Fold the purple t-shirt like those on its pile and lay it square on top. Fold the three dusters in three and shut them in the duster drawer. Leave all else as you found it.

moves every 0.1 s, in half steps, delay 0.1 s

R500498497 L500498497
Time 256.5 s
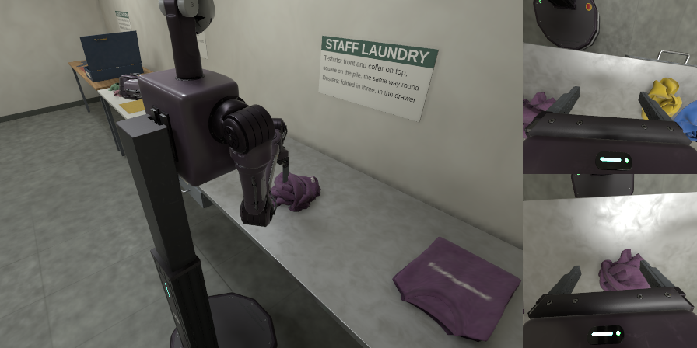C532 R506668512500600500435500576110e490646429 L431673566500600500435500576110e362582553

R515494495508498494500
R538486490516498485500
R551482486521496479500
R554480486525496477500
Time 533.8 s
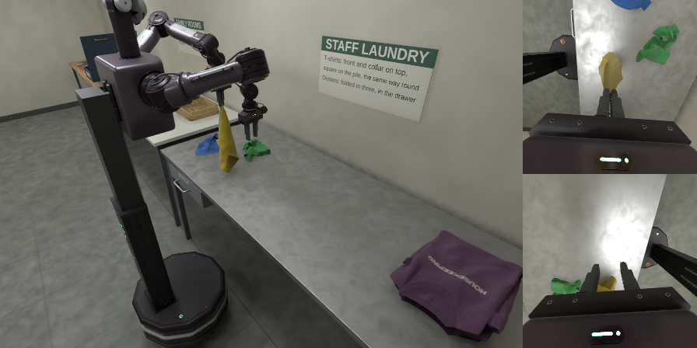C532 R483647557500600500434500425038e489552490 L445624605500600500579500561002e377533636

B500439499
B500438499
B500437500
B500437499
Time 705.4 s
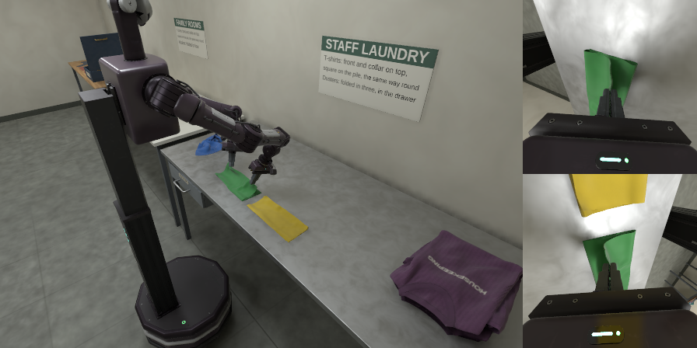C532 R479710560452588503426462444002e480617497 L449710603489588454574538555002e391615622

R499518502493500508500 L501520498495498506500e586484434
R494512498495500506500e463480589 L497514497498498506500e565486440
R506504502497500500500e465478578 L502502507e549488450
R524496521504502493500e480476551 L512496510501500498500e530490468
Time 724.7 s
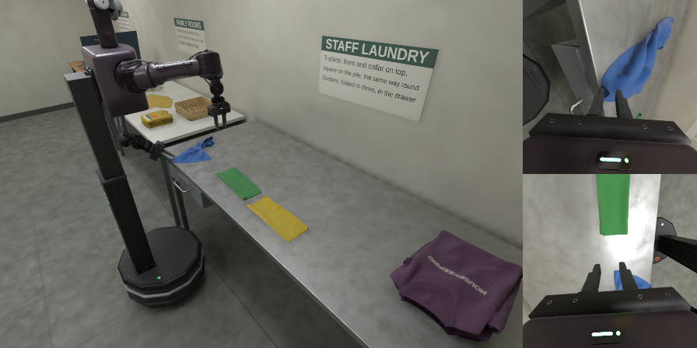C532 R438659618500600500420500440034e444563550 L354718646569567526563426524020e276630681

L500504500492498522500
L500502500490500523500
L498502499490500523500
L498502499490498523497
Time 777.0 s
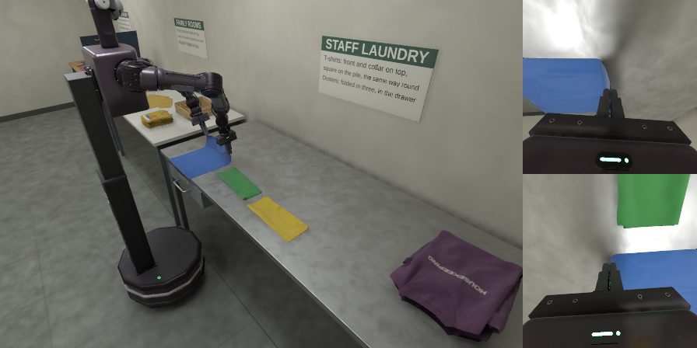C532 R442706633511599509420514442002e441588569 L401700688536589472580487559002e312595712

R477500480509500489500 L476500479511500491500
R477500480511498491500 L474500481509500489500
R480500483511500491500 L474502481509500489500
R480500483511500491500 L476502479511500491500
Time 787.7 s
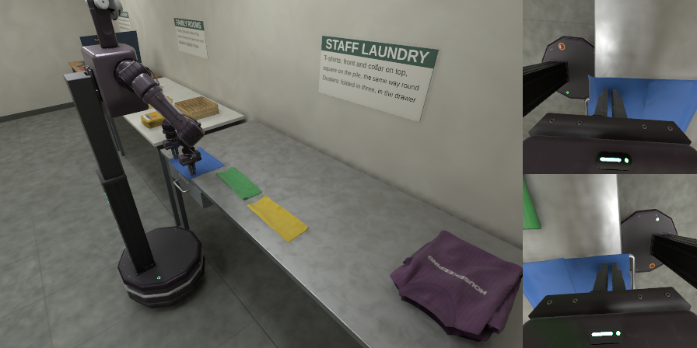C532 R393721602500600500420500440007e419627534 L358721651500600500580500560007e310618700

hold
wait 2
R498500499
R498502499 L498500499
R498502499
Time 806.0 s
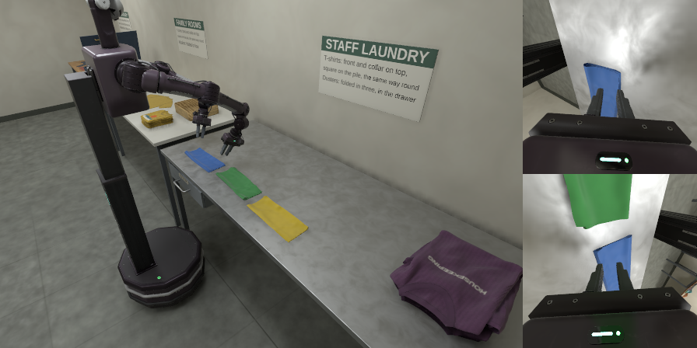C532 R436703626447585499428455447024e434599578 L391703684483585450572545553024e344599697

hold
hold
hold
R494496495 L494498495
hold
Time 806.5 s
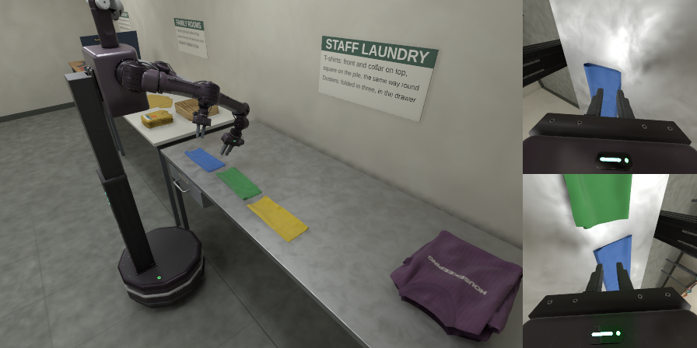C532 R436703626447585499428455447024e434600578 L391703684483585450572545553024e344599697

R495496496
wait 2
R495498496
B499497500
B498490500
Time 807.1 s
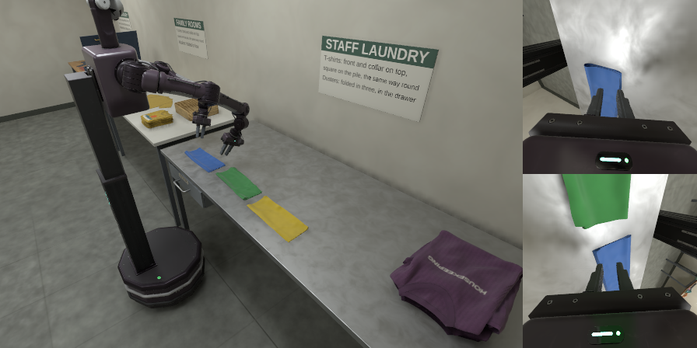C532 R435703626447585499428455447024e434599577 L390703684483585450572545553024e344600697

L497496495 B496481500
B494471500
B492462500
B491455500
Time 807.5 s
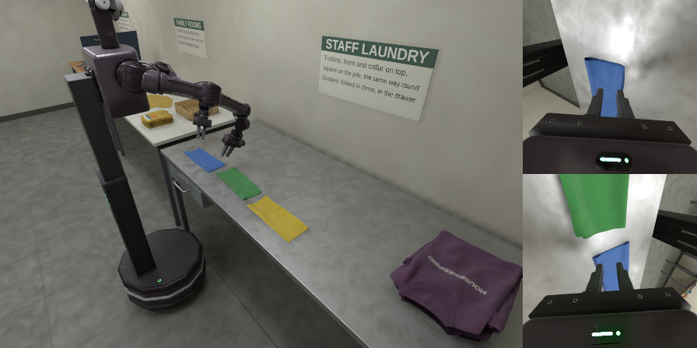C532 R439703617447585499428455447024e440599565 L394703676484585450572545553024e349599686

B489449500
B488443500
B488440500
B488439500
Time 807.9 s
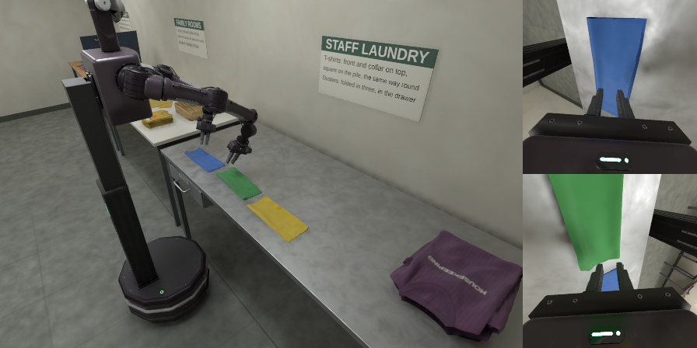C532 R448703598447585499428455447024e447599549 L403703657483585450572545553024e356599670

B487438500
B487440501
B488443501
B489446500
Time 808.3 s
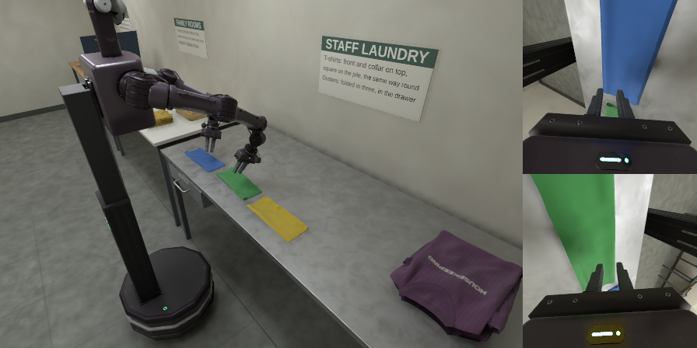C532 R460703573447585499429455447024e459599524 L415703631483585450572545553024e368599645

B490452500
B492459500
B493467500
B495476500
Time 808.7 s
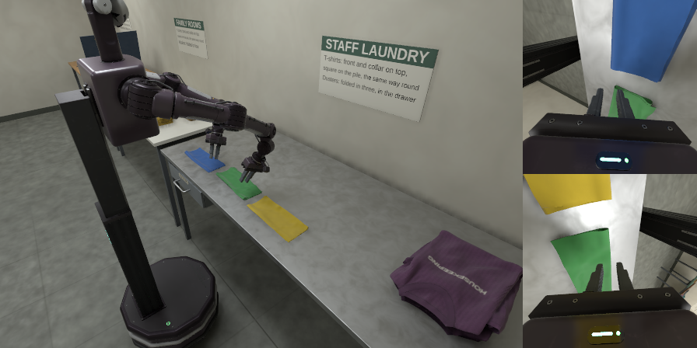C532 R469703553447585499429455447024e468599505 L424703611483585450572545553024e377599625

B497486500
hold
hold
hold
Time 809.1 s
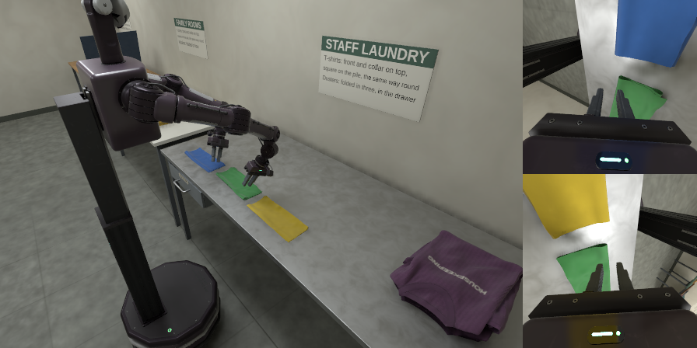C532 R472703546447585499429455447024e471599498 L427703605483585450572545553024e380599618

hold
hold
hold
hold
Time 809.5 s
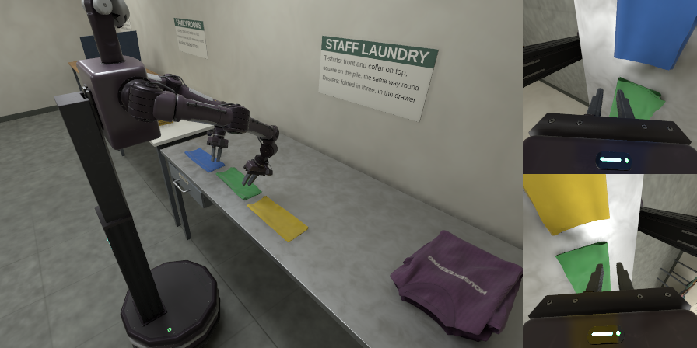C532 R471703547447585499429455447024e471599498 L426703606484585450572545553024e380599619

hold
hold
R496498499500500497526 L491498498501500498507
R497500500501500490500 L475500495507500492500
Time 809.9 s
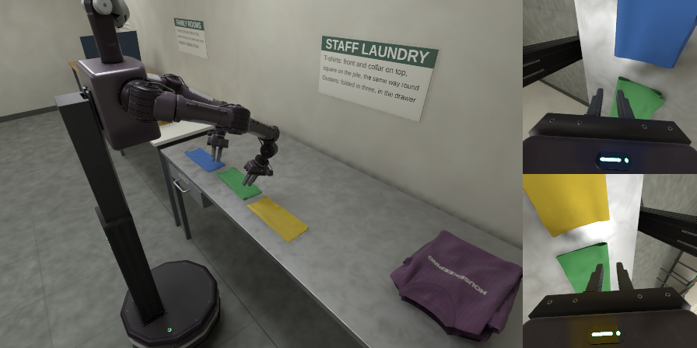C532 R472703547447585499429455447024e471599498 L427703605484585450572545553024e380599619

R500500503502498483500 L458500493513500485500e407508547
R498500506501498480500 L446498496517500480500e387510545
R498500509501500474500 L439496497522502477500e382500539
R501502511501500472500 L434498496525502474500e377492529
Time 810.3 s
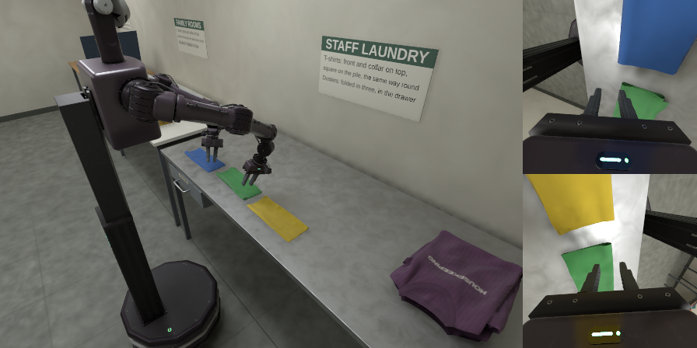C532 R472703548456590499425463446042e473598494 L419703605492590457575534556031e362600628

R504500511502498470500 L436498495523500473500e381492516
R506500511504498471500 L436498495523500473500
R506502511504498471500 L434496494523502473500
R505502510502498470500 L433496492523502473500
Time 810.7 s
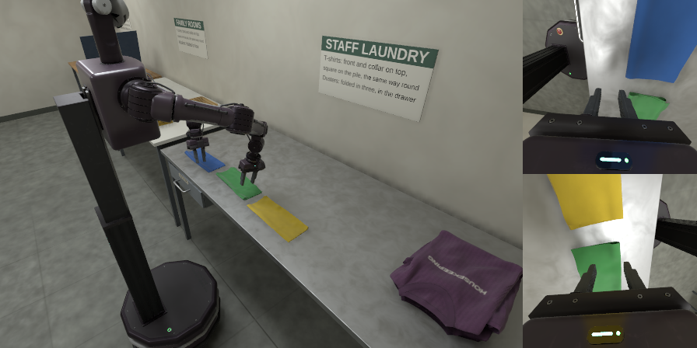C532 R473704551477597499419481445050e475596490 L405703605511596475580507560031e335597633

R504500511502500470500 L436496492522500474500
R502498510501500474500 L436502492522500474503
L441516494522500474500
R500500500501500496500 L444530494521500476500
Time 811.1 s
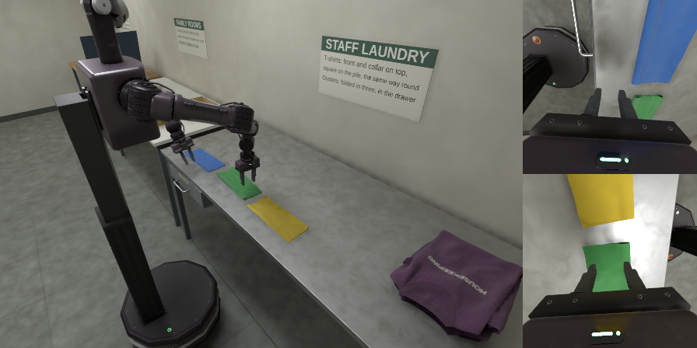C532 R474704554498600500417499444050e475595490 L391703604530595491579480558031e313591630

L447536494520498477500
L449536495520498477500
L446536496521498476500
L444536494521498476500
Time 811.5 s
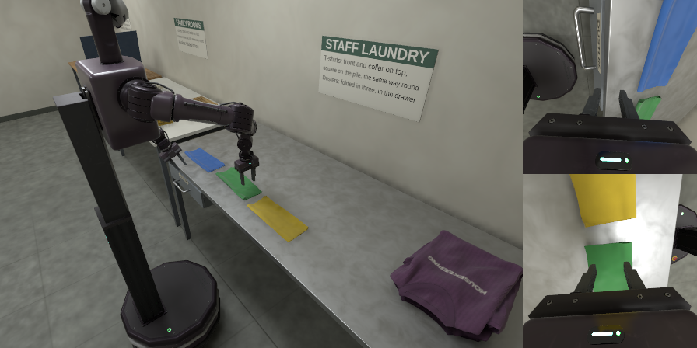C532 R474704554500600500417500444050e475596491 L379710604546589505574459554034e304590626

L446534493521498476500
L447534494521498476500
L447534494521500476500
L451536495520500477500e518574470
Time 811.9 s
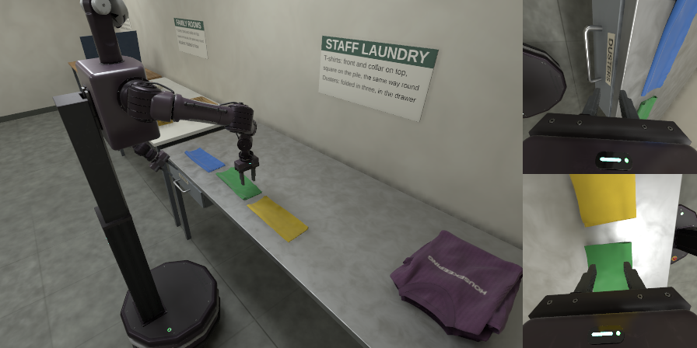C532 R474704554500600500417500444050e475596491 L365719603562576520562437546034e304603621

L473546501516498482500
L495554509512496486500
L501558511512494489500
L498558511512496489500
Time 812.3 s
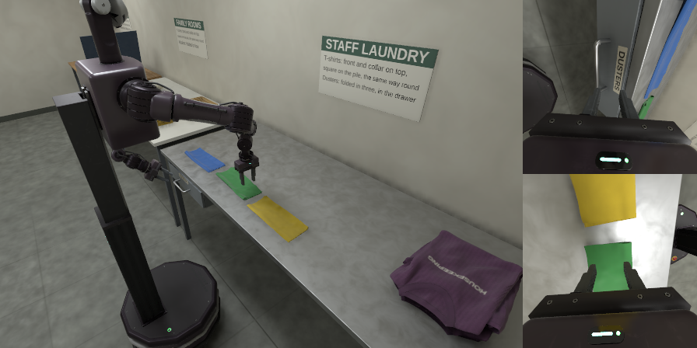C532 R474704554500600500417500444050e475596491 L360728604570566528554426540034e308615615

L498558511510496488500
L499550510509496489500
L499526504
hold
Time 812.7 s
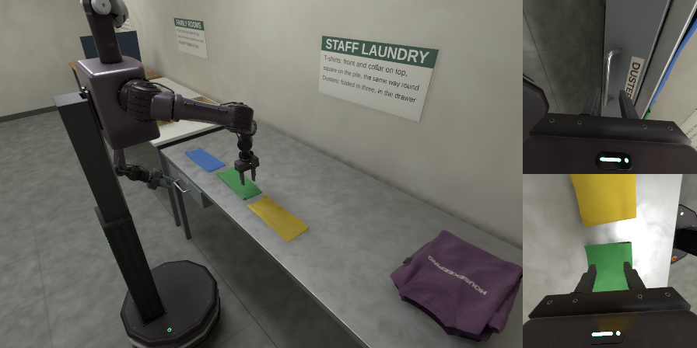C532 R474704554500600500417500444050e475596491 L360740607575557534545418536034e311630602

L499500502
R500500497
hold
hold
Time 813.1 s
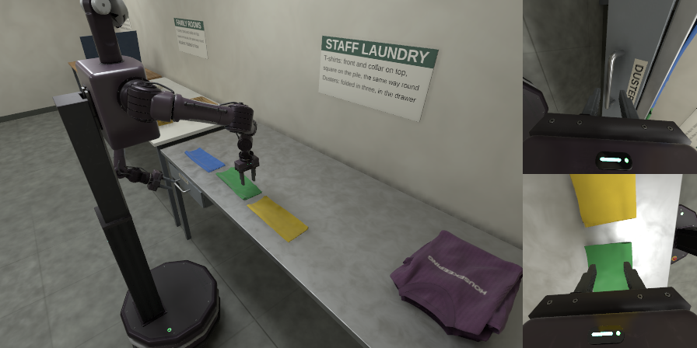C532 R474704554500600500417500444050e475596491 L360741608575556535545418535034e311631600

L500498497
R503500497 L501498498
L503498500
hold
R500498497
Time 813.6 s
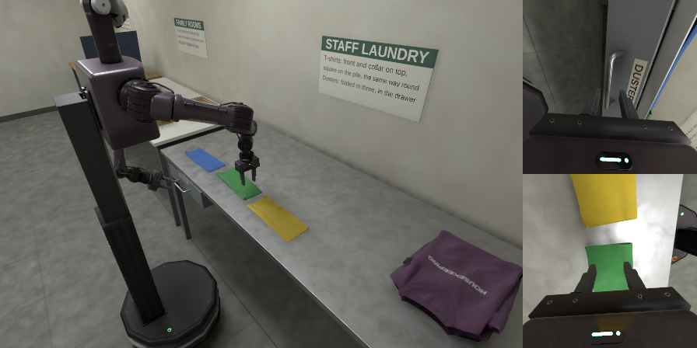C532 R475704554500600500417500444050e475596491 L360741608575556535545418535034e311631601

hold
L500500497500500500497
L501500498
L506504500
L509506502
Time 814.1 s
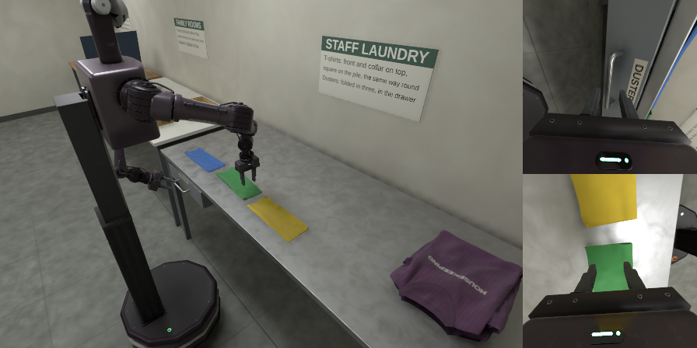C532 R475704554500600500417500444050e475596491 L360741608575557535545418535034e312631601

L509506502502500501497
L509504502
L507506501
L507506501
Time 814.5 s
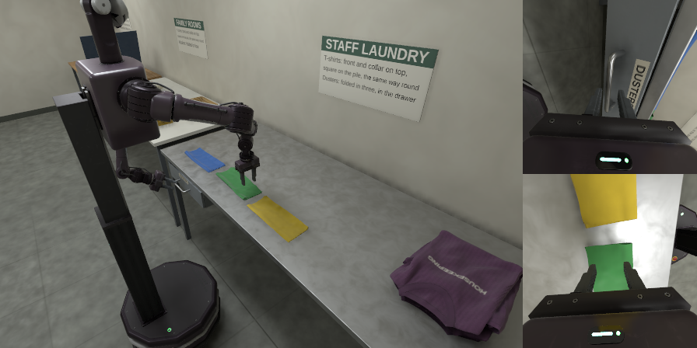C532 R475704554500600500417500444050e475596491 L363743609574557535546418535029e313632600

L507506501
L507506504
L507506501
L507504501
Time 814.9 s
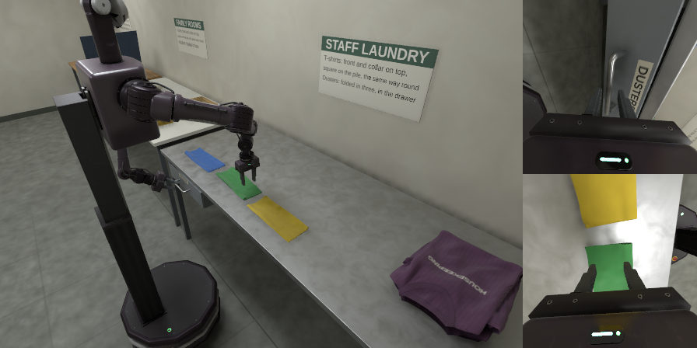C532 R475704554500600500417500444050e475596491 L364744610574557535546418535029e314633599

L509504502
L509506502
L507506501
L506506502
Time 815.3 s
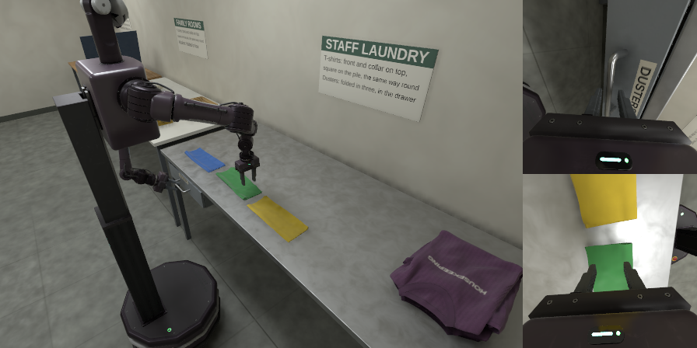C532 R475704554500600500417500444050e475596491 L366746610574557535546418535029e315634598

L507506501
L507506501
L507506501
L507506504
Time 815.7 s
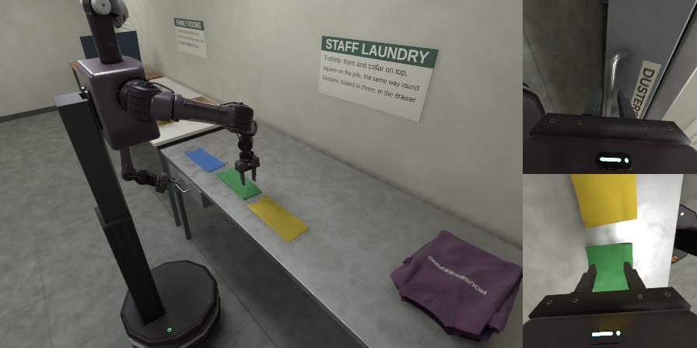C532 R475704554500600500417500444050e475596491 L368748611574557535546418535029e316635597

L507504504
L507504501
L507506501
L504504501
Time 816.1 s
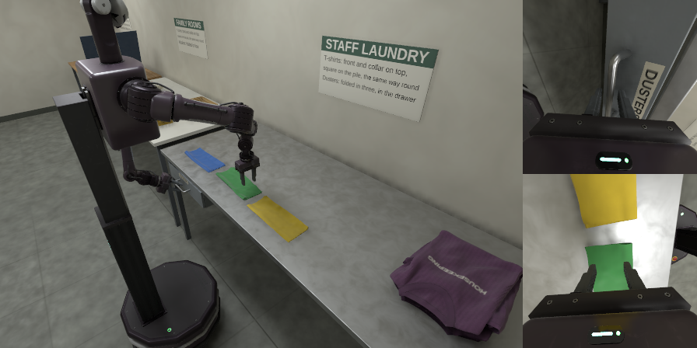C532 R475704554500600500417500444050e475596491 L369749612574557535546418535029e318636596

hold
hold
L500498497501500498492
hold
L500500497
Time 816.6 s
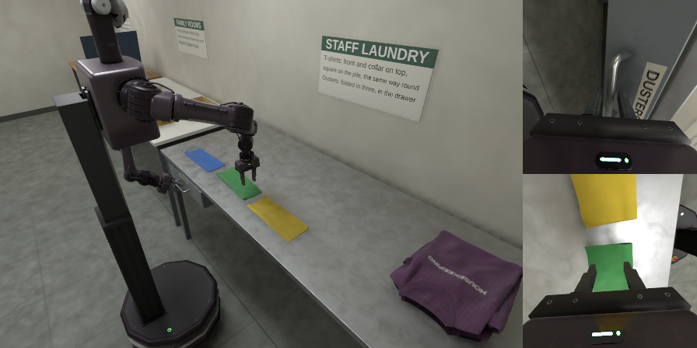C532 R475704554500600500417500444050e475596491 L370749612575556535545418534029e318637594

hold
L500498497500500500492
hold
L498500499500500500495
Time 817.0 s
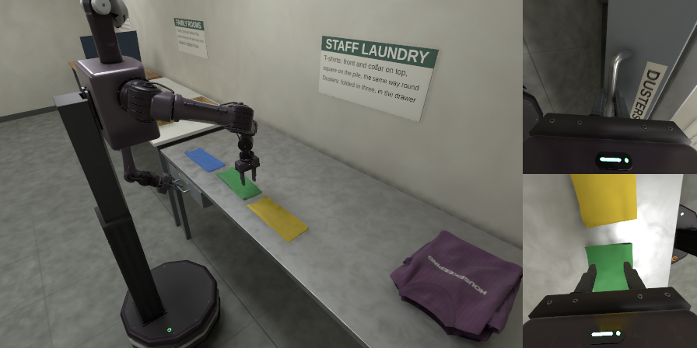C532 R475704554500600500417500444050e475596491 L370749612575556536545418534013e318637594

hold
hold
hold
L498500499500500503495
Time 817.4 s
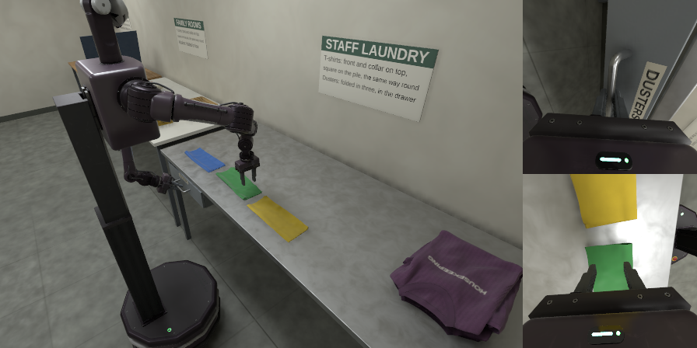C532 R475704554500600500417500444050e475596491 L370749612575556536545418535012e318637594

hold
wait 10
L498502499
hold
hold
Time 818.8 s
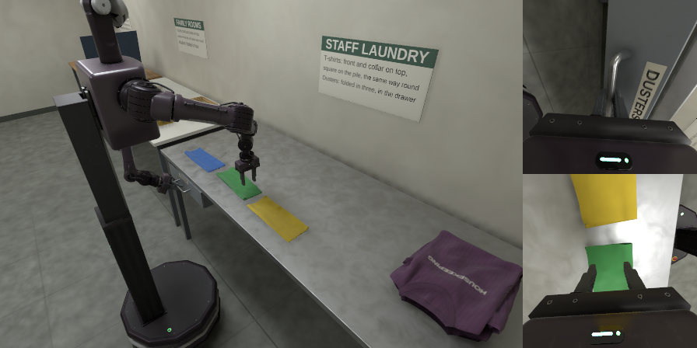C532 R475704554500600500417500444050e475595491 L370749612575556535545418535012e318637595

L497502497
L494502495
L491502492
L488502490
L486502488
L486502488
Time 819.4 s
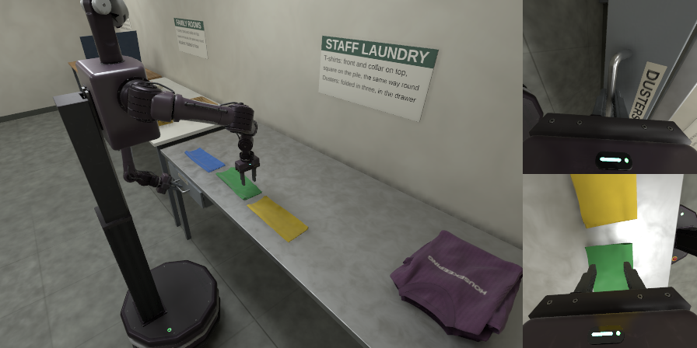C532 R475704554500600500417500444050e475596491 L369749611575556535545418535012e318637594

L485502490
L487502491
L487502491
L485502490
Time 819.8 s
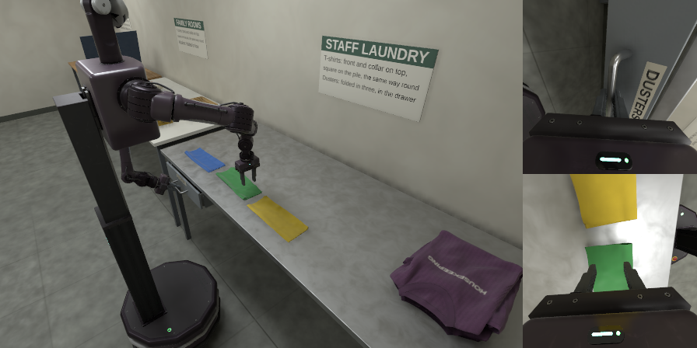C532 R475704554500600500417500444050e475596490 L367749610575556536545418535012e317637593

L485502490
L487502491
L488502492
L490502494
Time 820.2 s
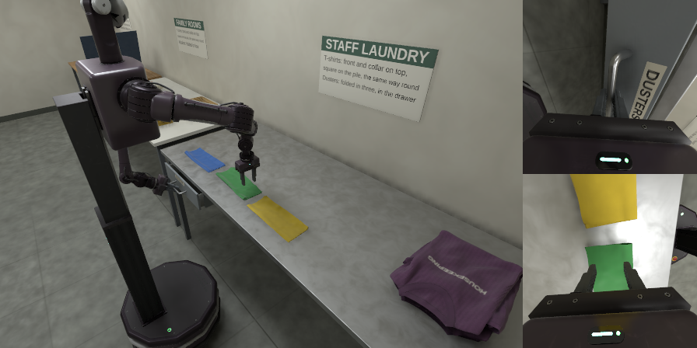C532 R475704554500600500417500444050e475596490 L365749608575556536545418535012e316637592

hold
hold
hold
L488502492
L479502485
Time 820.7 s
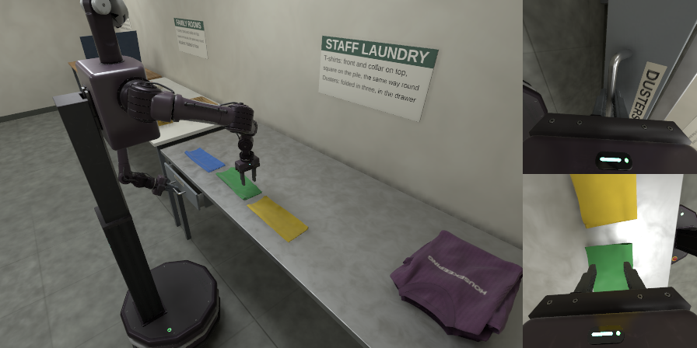C532 R475704554500600500417500444050e475596491 L364749608575556536545418535012e316637592

L473502479
L471502478
L471502478
L471502478
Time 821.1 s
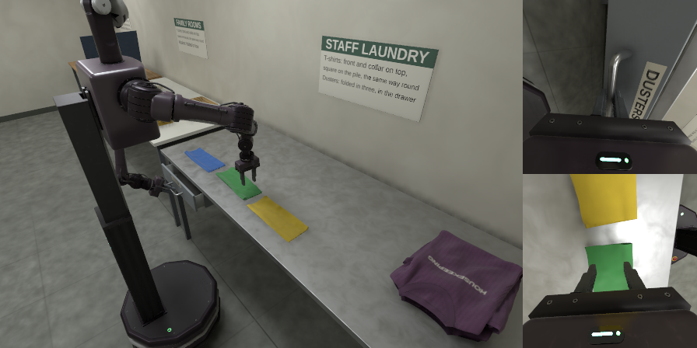C532 R475704554500600500417500444050e475596491 L360749604575556536545418535012e314638589

L473502479
L473502479
L473502479
L473502479
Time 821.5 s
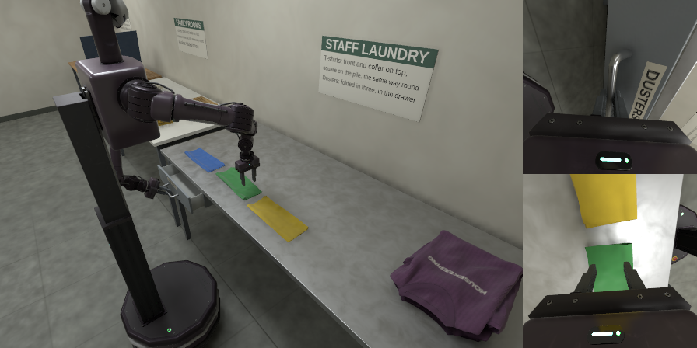C532 R475704554500600500417500444050e475596491 L355749600575556536545418535012e312638586

L473502479
L471502478
L471502478
L473502479
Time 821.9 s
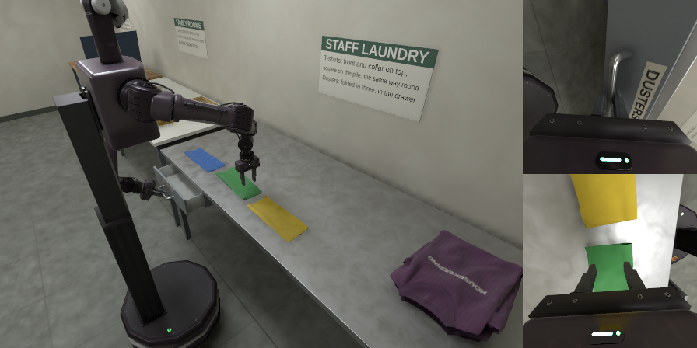C532 R475704554500600500417500444050e475596491 L350749597575556536545418535012e310639581

L473502479
L473502479
L471502478
L471502478
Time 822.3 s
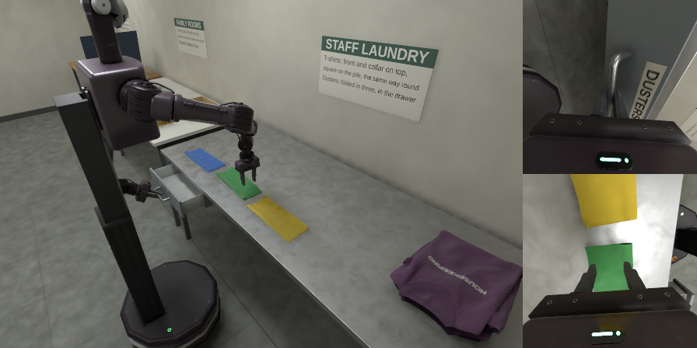C532 R475704554500600500417500444050e475596491 L345749593575556535545418535012e309640576

L473502479
L473502479
L473502479
L473502479
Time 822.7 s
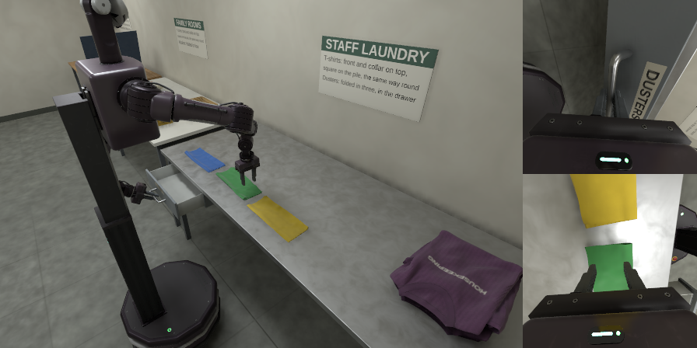C532 R475704554500600500417500444050e475596491 L340749589575556535545418535012e308641569

L473504479
L471502478
L471502478
L471502478
